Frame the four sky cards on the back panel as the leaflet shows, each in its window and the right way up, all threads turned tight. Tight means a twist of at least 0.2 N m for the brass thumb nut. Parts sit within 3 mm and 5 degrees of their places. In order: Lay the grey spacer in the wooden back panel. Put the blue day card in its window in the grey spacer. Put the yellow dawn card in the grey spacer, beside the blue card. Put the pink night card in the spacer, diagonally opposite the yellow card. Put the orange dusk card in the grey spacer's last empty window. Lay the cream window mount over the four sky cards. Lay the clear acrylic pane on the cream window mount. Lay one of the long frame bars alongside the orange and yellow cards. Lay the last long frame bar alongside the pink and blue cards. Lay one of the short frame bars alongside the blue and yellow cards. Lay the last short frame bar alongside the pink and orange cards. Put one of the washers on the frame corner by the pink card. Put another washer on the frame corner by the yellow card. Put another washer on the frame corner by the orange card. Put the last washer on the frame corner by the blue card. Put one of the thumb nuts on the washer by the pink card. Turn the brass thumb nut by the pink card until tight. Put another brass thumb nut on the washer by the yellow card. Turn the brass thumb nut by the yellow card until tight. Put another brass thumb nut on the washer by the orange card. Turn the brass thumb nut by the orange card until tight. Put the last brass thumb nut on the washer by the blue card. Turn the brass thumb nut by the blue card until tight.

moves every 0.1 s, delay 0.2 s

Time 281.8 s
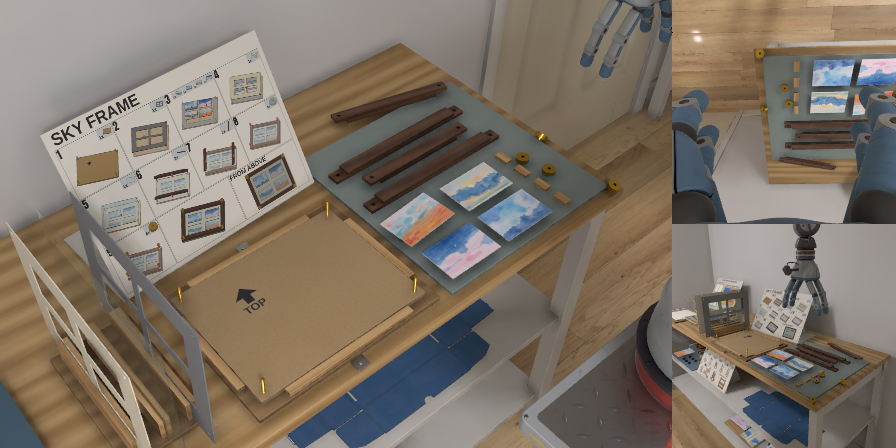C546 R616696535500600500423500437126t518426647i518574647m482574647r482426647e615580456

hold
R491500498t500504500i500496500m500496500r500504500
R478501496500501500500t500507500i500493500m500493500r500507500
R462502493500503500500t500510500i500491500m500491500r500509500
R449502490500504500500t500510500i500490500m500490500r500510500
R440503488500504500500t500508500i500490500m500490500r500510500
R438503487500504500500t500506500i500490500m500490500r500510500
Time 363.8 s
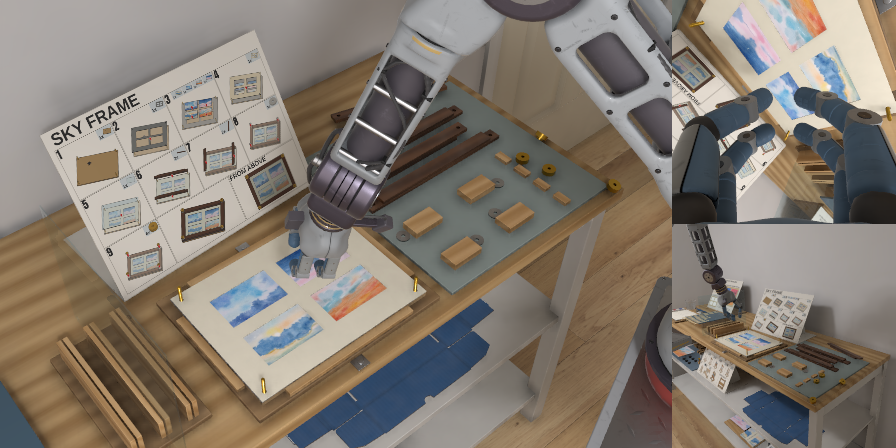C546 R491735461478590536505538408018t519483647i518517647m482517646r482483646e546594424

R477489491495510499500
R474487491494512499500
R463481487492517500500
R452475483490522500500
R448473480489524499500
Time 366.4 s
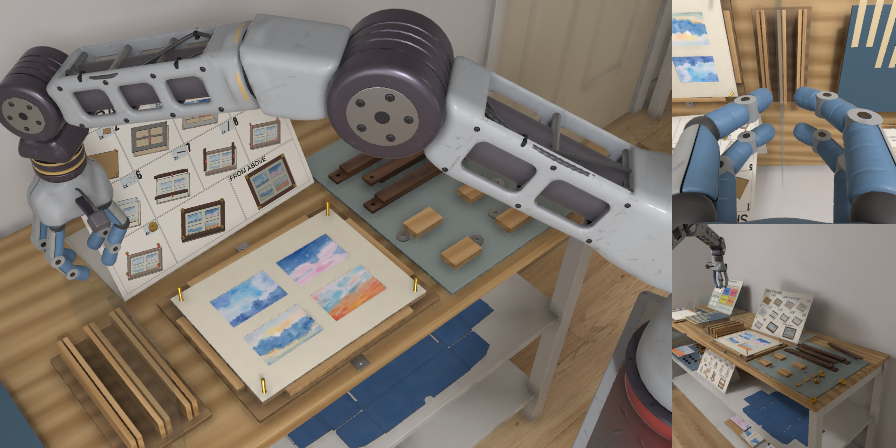C546 R424703431500600500423500436018t519483647i518517647m482517646r482483646e515623412

hold
hold
hold
R500508500
R500516500
R500518500
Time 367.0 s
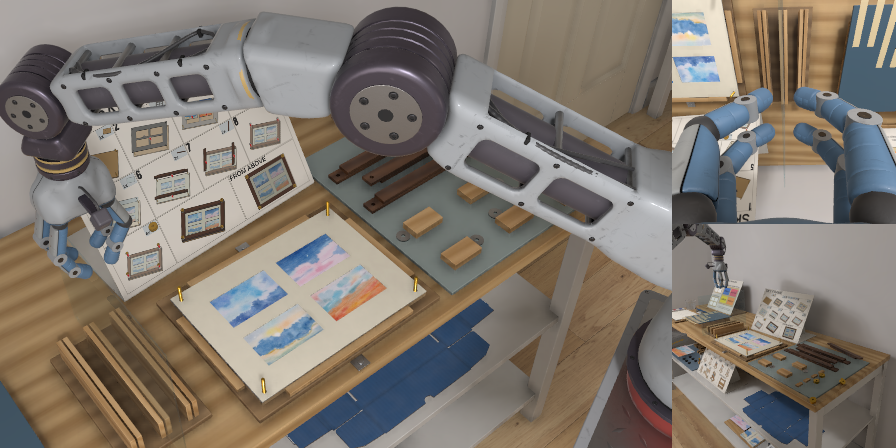C546 R425703432500600500423500436018t519483647i518517647m482517646r482483646e516623413

R500515500
R499514500
R500514500
R500513500
R500512500
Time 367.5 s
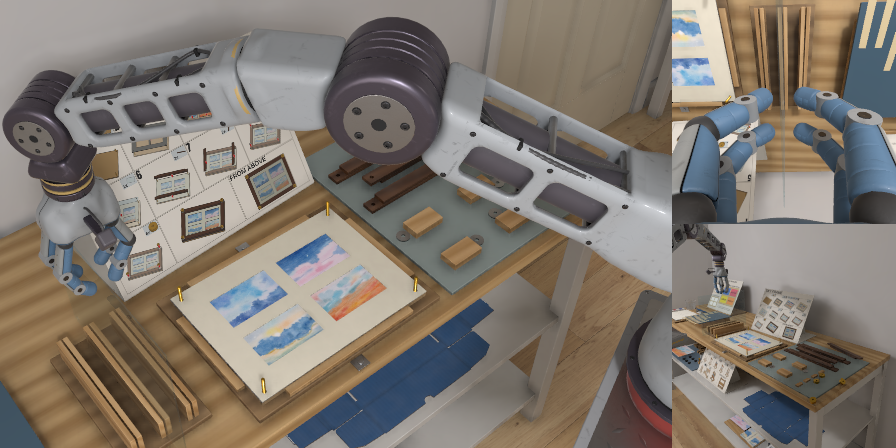C546 R424712432500600500423500436018t519483647i518517647m482517646r482483646e514626413

R500508500
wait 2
Rt500502500i500498500m500499500r500501500
Rt500505500i500495500m500496500r500505500
Ri500495500
Rt500505500i500495500m500496500r500505500
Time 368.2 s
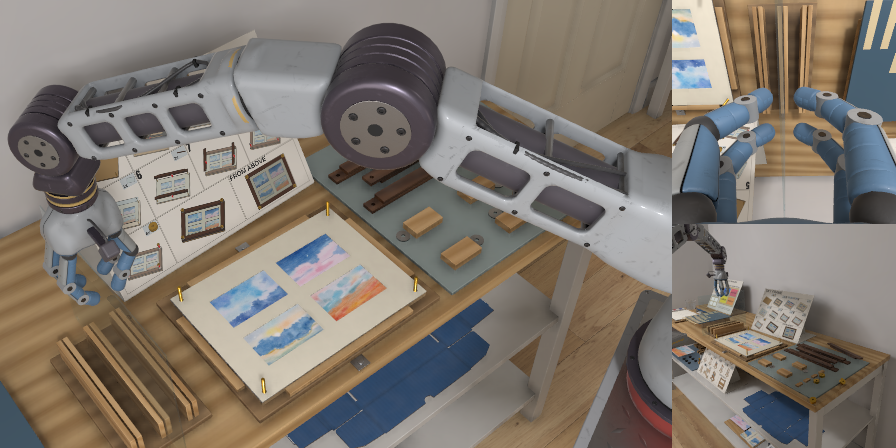C546 R424716432500600500423500436017t519483646i518516647m482516646r482483646e513628413

Rt500505500i500495500m500496500r500505500
Rt500505500i500495500m500496500r500505500
Rt500505500i500495500m500496500r500505500
Rt500504500i500495500m500496500r500505500
Rt500499500i500499499m500496500r500504500
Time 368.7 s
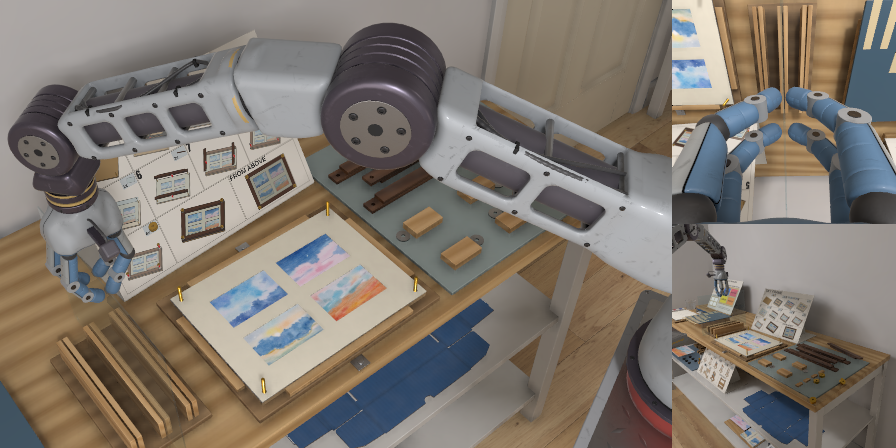C546 R424716432500600500423500436001t519492647i518509647m482511646r482491647e513627413

Rt500502499i500496498m500499499r500502499
Rt500514493i500479489m500483491r500519490
Rt500526485i500465477m500468479r500534477
Rt500531478i500456465m500459468r500542466
Rm500460469
Ri500457466r500540467
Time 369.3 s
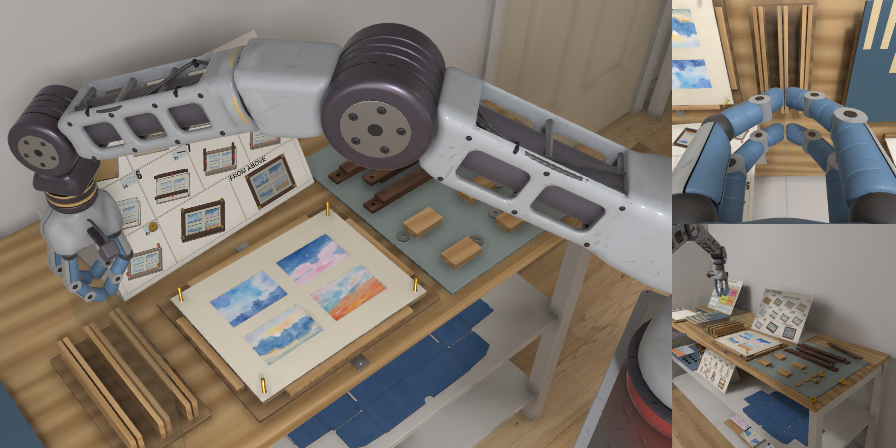C546 R424716432500600500423500436000t519494646i518507647m482507646r482494646e513628413

Rt500529480r500540468
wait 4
R500498500
hold
hold
hold
R500491500
R500481500501501500500
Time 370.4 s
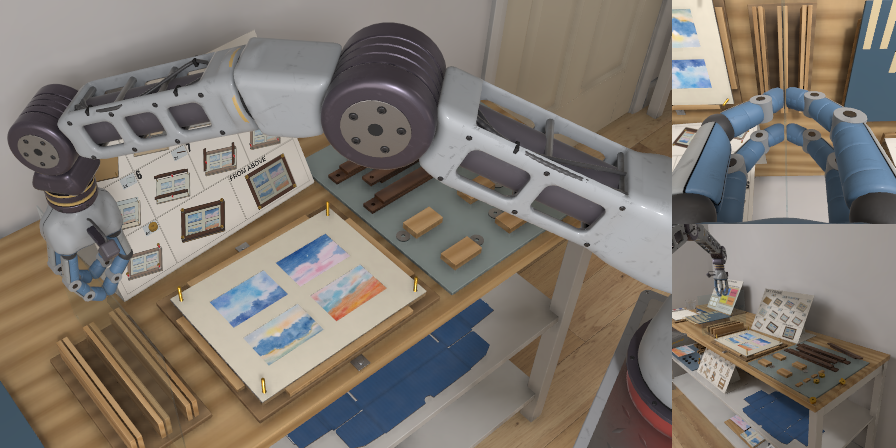C546 R424716432500600500423500436000t519496646i518507646m482506645r482495646e514627413

R500475500
R500474500
R501470500
R500467500
R500473500
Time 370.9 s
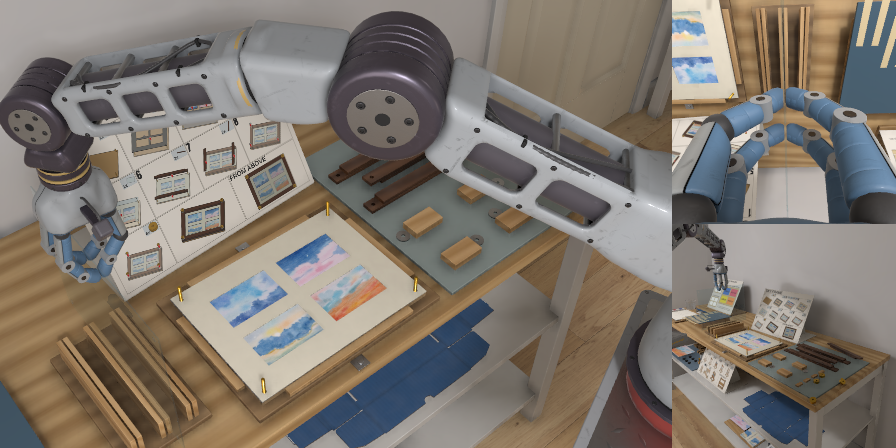C546 R424707432500600500422500437000t519496646i518507646m482507645r482495646e515624413

R500481500
R500490500
hold
R500500500
hold
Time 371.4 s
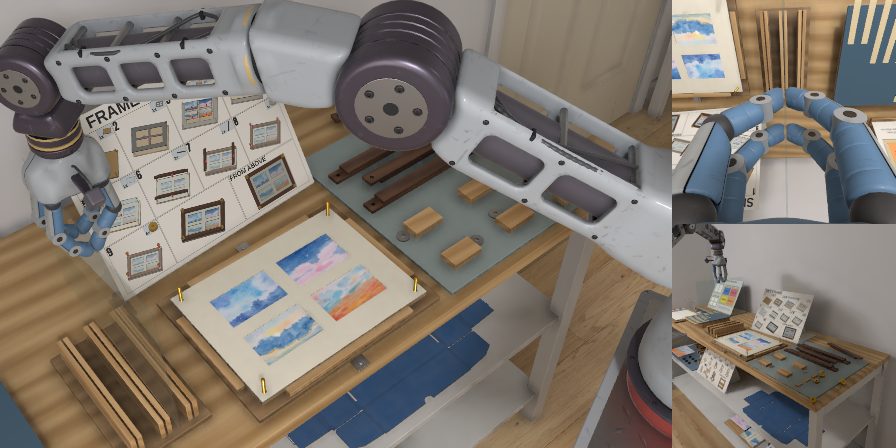C546 R424695432500600500422500437000t519496646i518507646m482506645r482495646e517621412

R500499500 B500499500
B497492500
B494483500
B492478500
B494484500
hold
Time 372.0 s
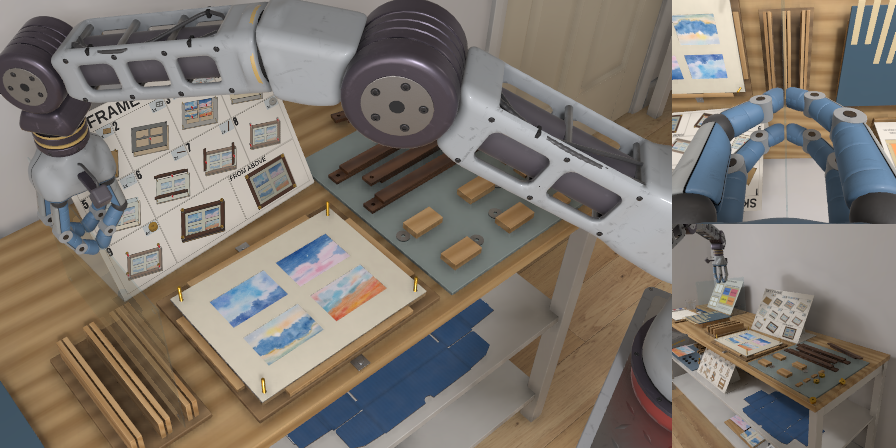C546 R427695434500600501422500437000t519496646i518507646m482506645r482495646e519621414

hold
hold
hold
hold
R502499501500499500500
